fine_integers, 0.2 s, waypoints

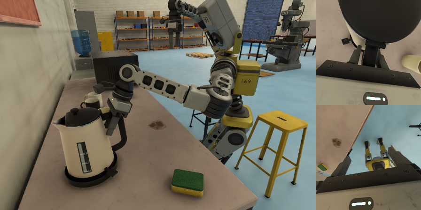R 339 40 369, 0 0 -100, 0 -100 0, 110. L 400 641 145, 32 34 -88, 73 -68 0, 40. Camera 50 1036 459, 34 -84 -42, -93 -37 -2
33874,3977,36892,-31403,-8,-6,11000,39968,64058,14538,-26383,-11458,-6580,3985

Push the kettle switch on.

33868,3967,36924,-31403,-9,-4,11000,39989,64094,14394,-26358,-11381,-6620,3985
